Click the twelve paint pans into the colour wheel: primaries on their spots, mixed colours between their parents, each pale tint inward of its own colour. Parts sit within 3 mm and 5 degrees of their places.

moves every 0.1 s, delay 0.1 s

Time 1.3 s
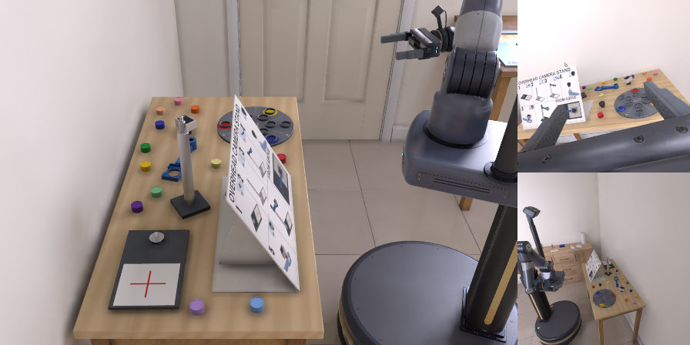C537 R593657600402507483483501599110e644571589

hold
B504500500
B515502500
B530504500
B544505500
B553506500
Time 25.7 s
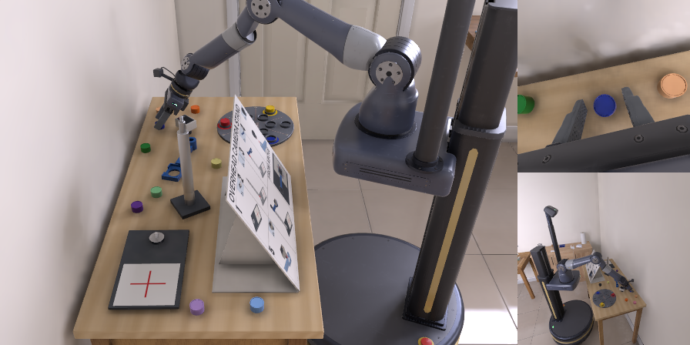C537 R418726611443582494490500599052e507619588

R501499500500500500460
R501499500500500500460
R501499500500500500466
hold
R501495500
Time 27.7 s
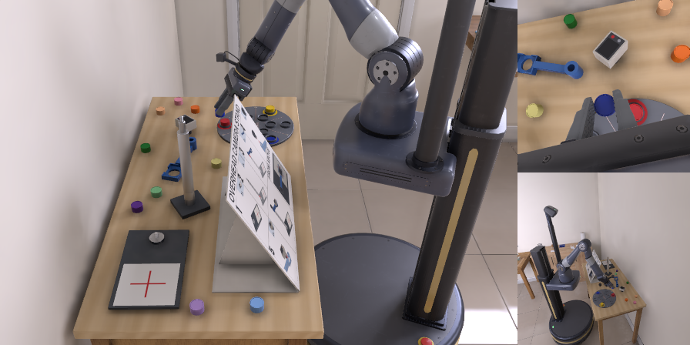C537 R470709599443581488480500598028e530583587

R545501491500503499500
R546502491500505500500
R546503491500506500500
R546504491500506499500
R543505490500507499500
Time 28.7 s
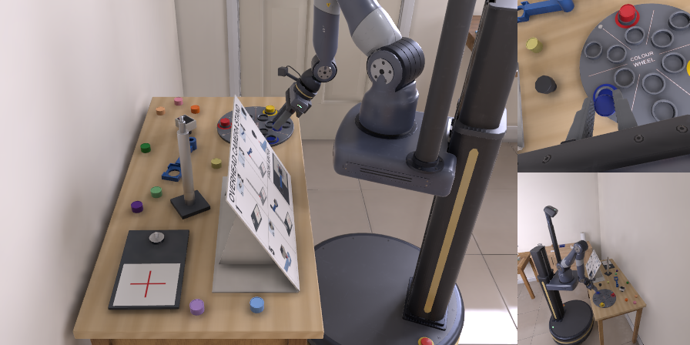C537 R513715589443582500501500600028e539582597

hold
R500500500
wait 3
R500500499
hold
hold
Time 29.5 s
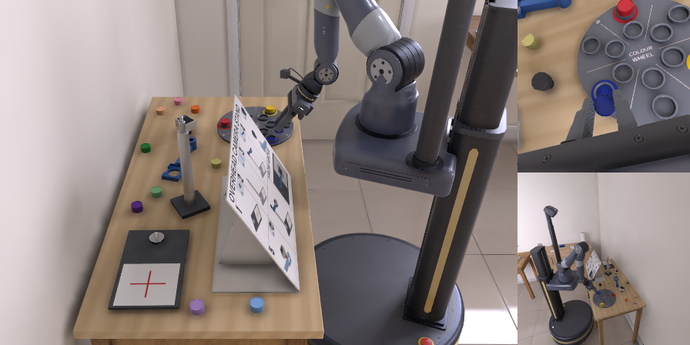C537 R514716589443582500501500600028e538585599

hold
R492503499
R484507499
R485509499
R490510499
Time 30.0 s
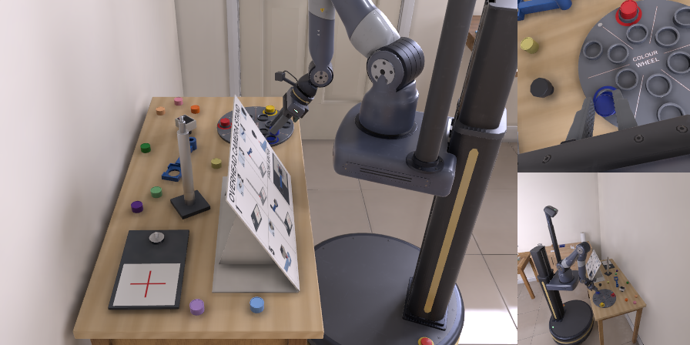C537 R509718589443582500501500600028e534586597

R495510500
R499510500
R501512500
R500513500
R499512499
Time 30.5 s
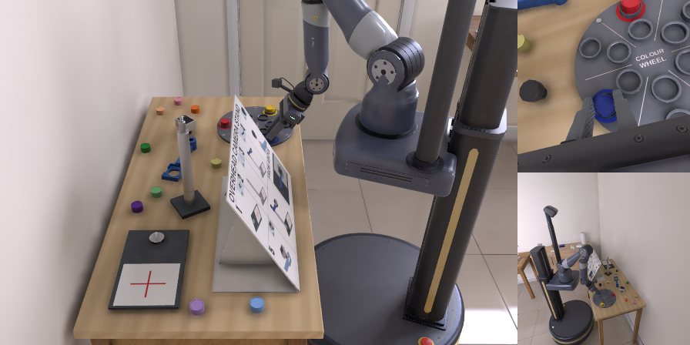C537 R507724589442581501501500600028e529592599

R500510499500500499500
R500504499
R500498499
R500497499
hold
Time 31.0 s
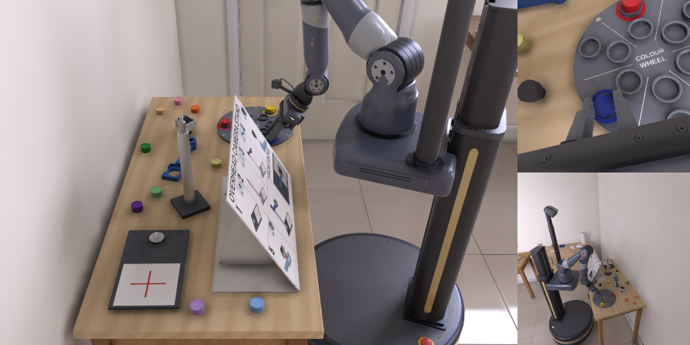C537 R507724589443582501502500600028e529593599

hold
R500497499500500500512
hold
hold
hold
R501495500
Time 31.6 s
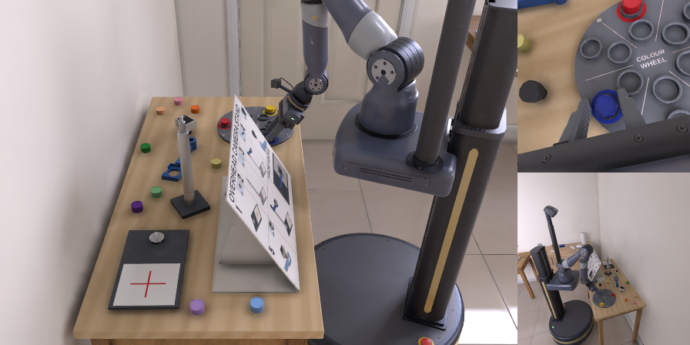C537 R507723589443582501501500600040e529592598

R501488500
R495483504499499501500
R485481512
R474486520499498501500
R466494525499497501500
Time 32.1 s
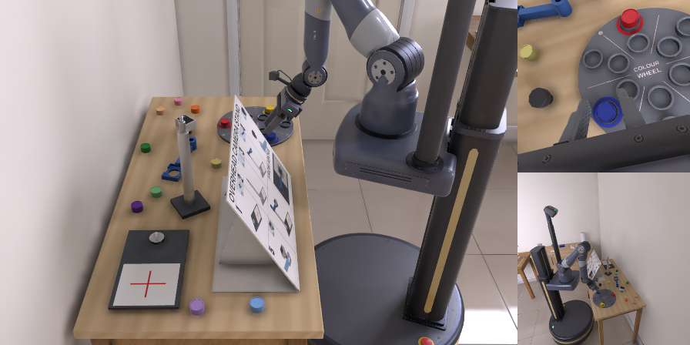C537 R504717591442582500501500600040e534584595

R462498529499497501500
R462498529500497501500
R464498527
R465498527
R467499525
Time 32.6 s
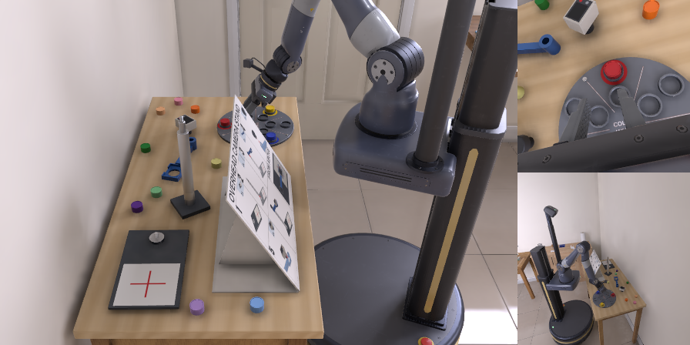C537 R484715607441581497496501600040e534585595

R467498525500502501500
R467497525500503501500
R466496526501503501500
R465496526501503501500
R465495526501504501500
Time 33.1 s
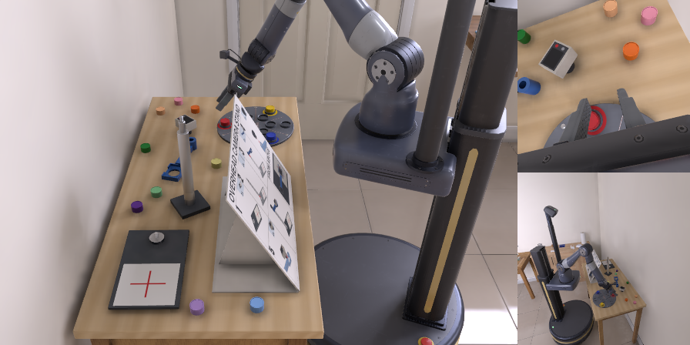C537 R465715621441580499499500600040e529591597

R467498525501505501500
R469502523500505501500
R473507519500505501500
R480512515500504500500
R488511509499503500500
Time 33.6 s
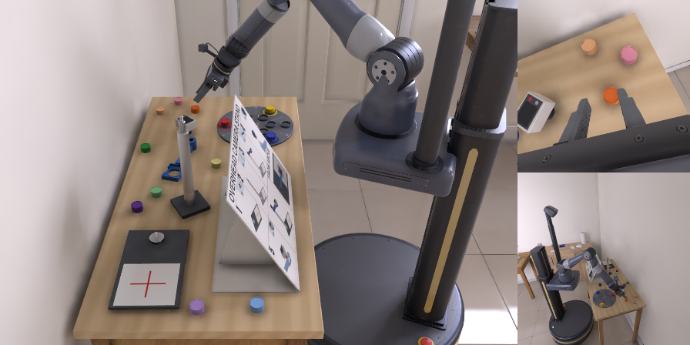C537 R447716634440580505507500600040e523601600

R496505504
hold
R501499500
hold
R501504499501500500512
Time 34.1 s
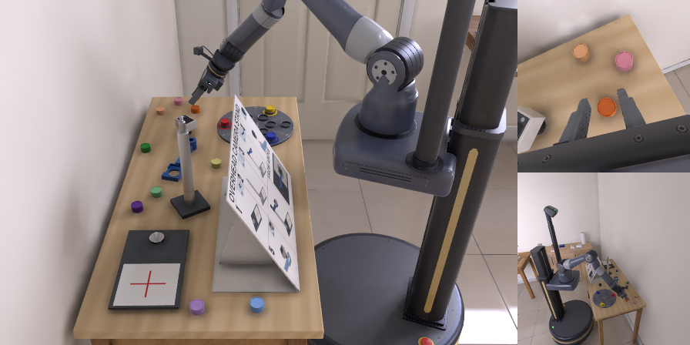C537 R444719637440580506510500600040e521605601

R501513498
R501517498500500500500
R500513499
R500507500
R501503499
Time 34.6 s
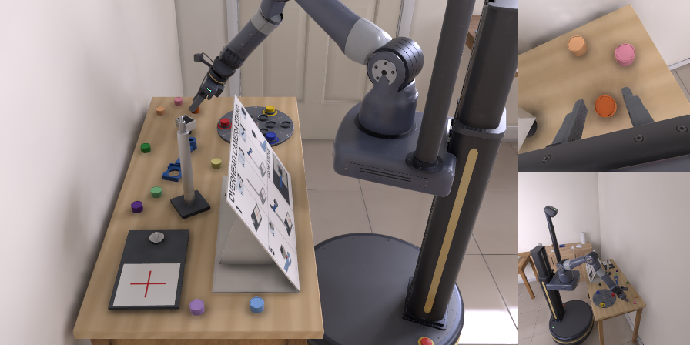C537 R444725637440580506510500599052e519609602

hold
hold
R501499500
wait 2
R501498500
hold
R501499500
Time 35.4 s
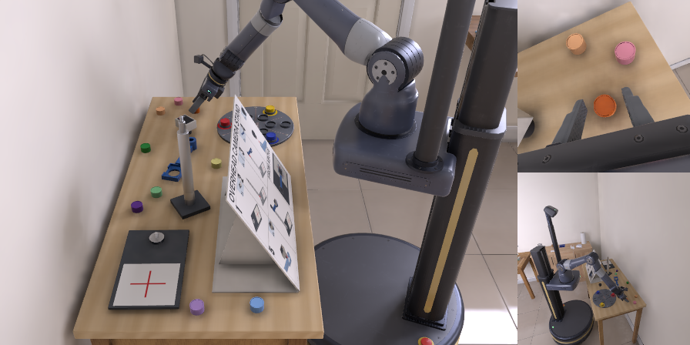C537 R444726636440580506510500600052e519610602

hold
R501500500500500500460
R501499500500500500460
R501499500500500500460
R501499499500500500460
R501499499500500500466
hold
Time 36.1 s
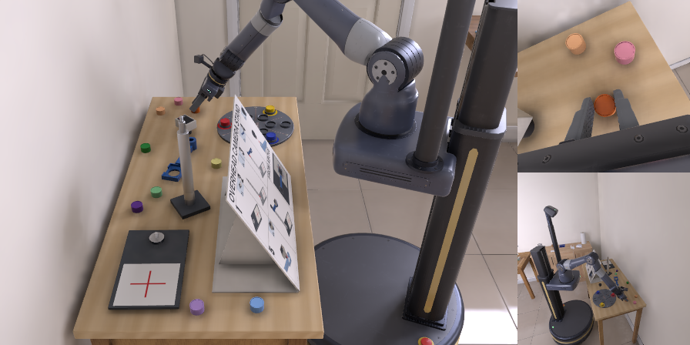C537 R444726636440580506510500599029e519610602

R501498500
R501491500
R502483500
R508476498500500501500
R516472497500500502500
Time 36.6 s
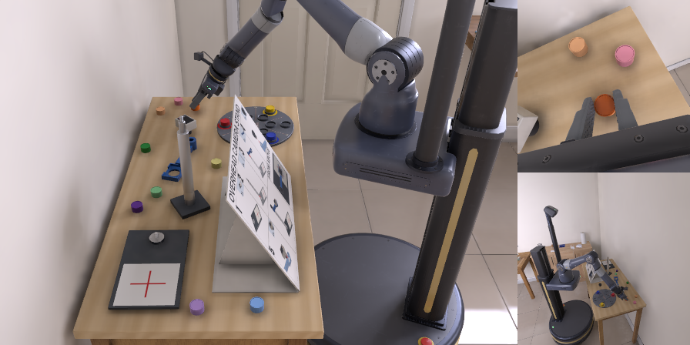C537 R444722636440580506510500599028e520607601

R526477496
R534487496501501501500
R540495496500502500500
R545499495499503499500
R547499495500504499500
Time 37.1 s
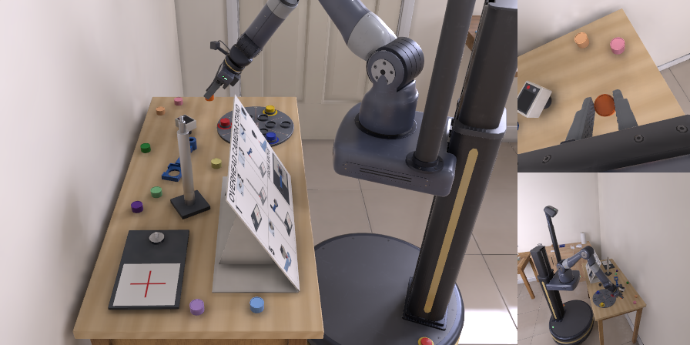C537 R459713635439579508512500599028e529594600

R547497495500504499500
R545498494500504499500
R540501494500504500500
R531508496500504500500
R522513498500503499500
